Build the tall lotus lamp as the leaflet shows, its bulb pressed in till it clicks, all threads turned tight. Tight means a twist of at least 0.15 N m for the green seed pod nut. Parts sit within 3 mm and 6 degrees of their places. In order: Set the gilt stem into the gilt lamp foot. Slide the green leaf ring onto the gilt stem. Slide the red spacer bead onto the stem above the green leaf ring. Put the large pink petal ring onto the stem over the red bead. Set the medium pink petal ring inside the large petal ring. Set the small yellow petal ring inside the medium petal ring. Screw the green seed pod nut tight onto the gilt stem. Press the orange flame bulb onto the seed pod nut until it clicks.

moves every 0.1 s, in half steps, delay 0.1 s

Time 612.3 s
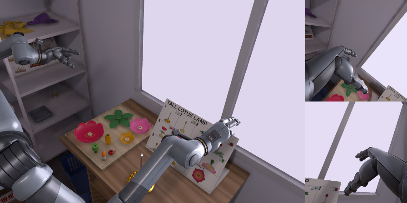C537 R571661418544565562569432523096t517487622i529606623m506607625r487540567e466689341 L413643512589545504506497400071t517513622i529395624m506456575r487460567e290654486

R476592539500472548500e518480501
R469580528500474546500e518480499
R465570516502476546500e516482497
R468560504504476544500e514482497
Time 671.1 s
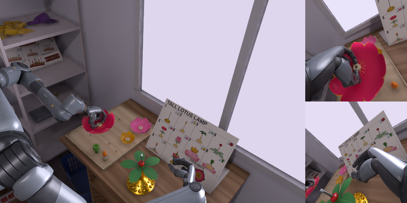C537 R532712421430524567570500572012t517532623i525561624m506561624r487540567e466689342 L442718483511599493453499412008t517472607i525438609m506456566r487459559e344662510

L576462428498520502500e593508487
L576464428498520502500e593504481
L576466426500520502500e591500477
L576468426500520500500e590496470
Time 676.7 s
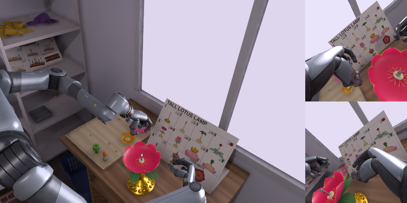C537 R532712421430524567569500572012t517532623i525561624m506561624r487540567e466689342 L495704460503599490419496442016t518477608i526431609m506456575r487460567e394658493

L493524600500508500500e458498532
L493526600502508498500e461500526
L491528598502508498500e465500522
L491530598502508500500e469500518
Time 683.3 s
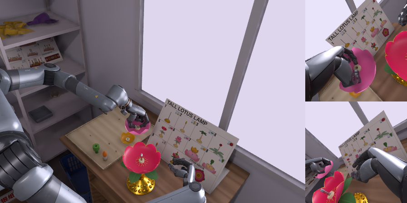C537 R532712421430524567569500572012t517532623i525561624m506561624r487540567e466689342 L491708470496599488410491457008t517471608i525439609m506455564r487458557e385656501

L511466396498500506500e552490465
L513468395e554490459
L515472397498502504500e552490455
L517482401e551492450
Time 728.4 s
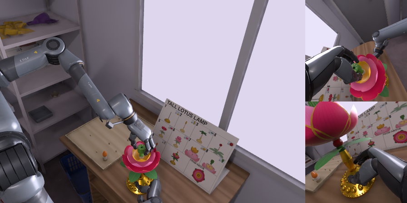C537 R499748425439541568567481572048t522517624i526577624m506586625r487541561e440704337 L496699429498600501406498535035t516478623i526425625m506427625r487460563e405617485

L506502502498406498500r500500503
L506502498498398498500e532512458
L508502498500394500500
L506504500500390500500e546514422
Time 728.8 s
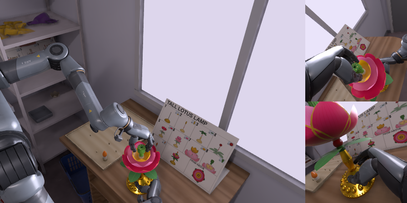C537 R499748426439541568567481572048t522517624i526577624m506586625r487541561e440704337 L496699429499600500406499465036t516479623i526427625m506426625r487460566e408622481

L504504502500390500500
L504504502500392502500r500500501e539524408
L504504502500398502500t501497501i500505500m500505500
L502504500500424502500t501496501i499506500m500506500
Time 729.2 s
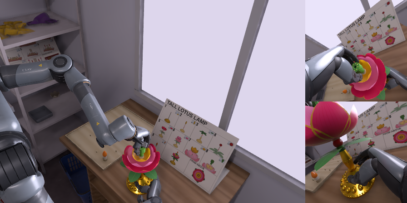C537 R499748426439541568567481572048t522517624i526577624m506586625r487541561e440704337 L497699429500600499460499408036t516479623i526427625m506427625r487460566e417626464

L502504500500456502500t501496500i499506500m500506500
L502504500500498502500t500495500i500501500m500500499
L502504500500538502500t500496499i500504499m500502499r500500499
L502504500500576502500t500492498i500506498m500505498r500500497e481468567
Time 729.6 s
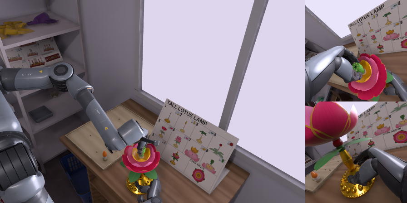C537 R499748426439541568567481572048t522517624i526577624m506585625r487541561e440704337 L497699429500600500480500402029t517475624i526429625m506430625r487460567e420630455

L502504500500602502500t501488497i499509498m500508498
L502502500500610502500r500500497e461470590
L502502500500598500500i499509498r500500497
L502502498498556500500m500507498r500500497
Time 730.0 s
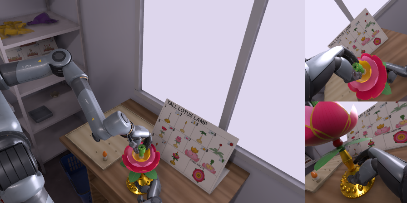C537 R499748426439541568567481572048t522517624i526577624m506585625r487541561e440704337 L496699429499600501420500440027t517474623i526430625m506431625r487460563e414624472

Lr500500497
Lr500500497
hold
L502502498500512502500r500499497
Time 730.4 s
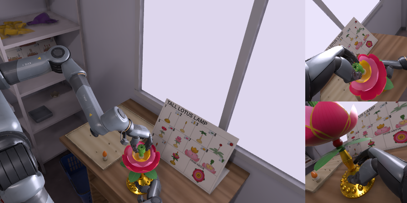C537 R499748426439541568567481572048t522517624i526577624m506585625r487541561e440704337 L496699429499600501411500454026t516474623i526431625m506431625r487460560e411623477

L502504498500548502500e483490525
L502504500500584502500
L500504500498600502500t502488497r500499499e468488542
L500504500498600502500t501492498i500506499m500505498e481468517
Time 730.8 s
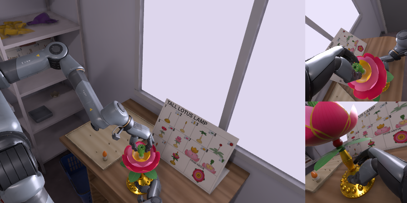C537 R499748426439541568567481572048t522517624i526577624m506585625r487541561e440704337 L496699429499600502400499496026t516474623i526431625m506431625r487459557e407621483

L502504498500584502500t500498500i500502500m500502500e494460494
L504504500500568502500t500501500i500499500m500499500r500501501
L504502500500558502500t500501500
L504504500498536502500t501501500i500498500m500498500
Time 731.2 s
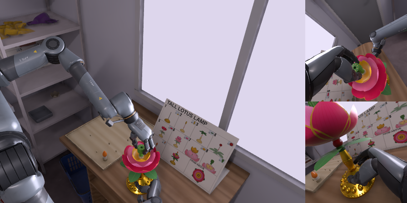C537 R499748426439541568567481572048t522517624i526577624m506586625r487541561e440704337 L496699429499600502415499553029t515476624i526430625m506430625r487459557e405616484

L504504502498490500500t501502500i500497500m500498500e500494498
L504502502500456500500t501502500i500497500m500497500e498474494
L502502498500444500500t500502500e498500504
L504502500500432500500m500499500r500500502
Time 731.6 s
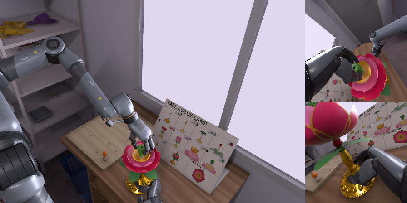C537 R499748425439541568567481572048t522517624i526577624m506586625r487541561e440704337 L496699429499600501410499544034t516478624i526427625m506427625r487459558e405616484

L506502502498418500500t500501500r500501505
L508502502498408500500
L508504500500400500500
L508504500500392500500r500500502e539512440
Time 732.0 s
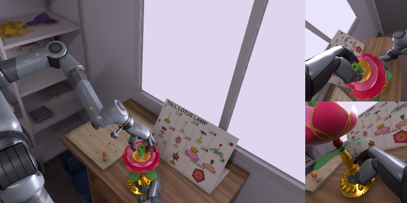C537 R499748426439541568567481572048t522517624i526577624m506586625r487541561e440704337 L496699429499600500402499483036t516479624i526427625m506426625r487460562e407620483

L506502498500390500500r500500503e544512422
L504502500500390500500r500500503
L504504502500390502500r500500503e539530408
L504504502500402502500t501495500i500505500m500505500
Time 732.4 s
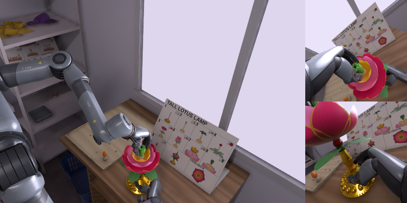C537 R499748425439541568567481572048t522517624i526577624m506586625r487541561e440704337 L496699429500600499445499416036t516479624i526427625m506426625r487460565e415624469

L502504500502426502500i499506500m500506500
L500506500500460502500t500495500m500506500
L502504500500502502500t500500499i500502499m500502499
L502504500500542502500t500495499i500504499m500503498r500500499e490476536
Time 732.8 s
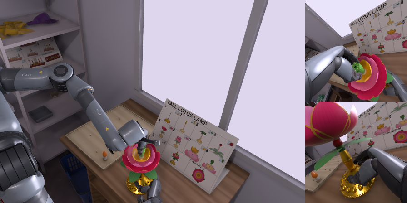C537 R499748426439541568567481572048t522517624i526577624m506586625r487541561e440704337 L497699429500600500486500401028t517475624i526430625m506430625r487460567e420630454

L502504500500580502500t501490498i499507499m500505498r500500497
L502502500500602502500t501492499i499506499
L502502500498608502500t501492498i499507498r500500497e461472590
L502502498498608500500t501491498m500506498r500500497
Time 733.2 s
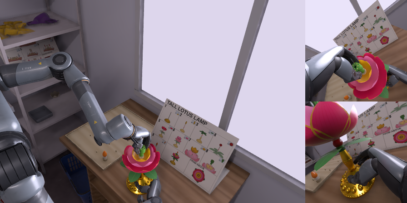C537 R499748426439541568567481572048t522517624i526577624m506585625r487541561e440704337 L496699429499600501432500427027t517473623i526430625m506430625r487460564e416625467

L502502498500608500500t501490497i499508498r500500497e456486574
L502502498500608502500r500500497
L502502498498606502500r500500497e468486542
L502502498498598502500t501494499i500505499m500504499r500500499e481462513
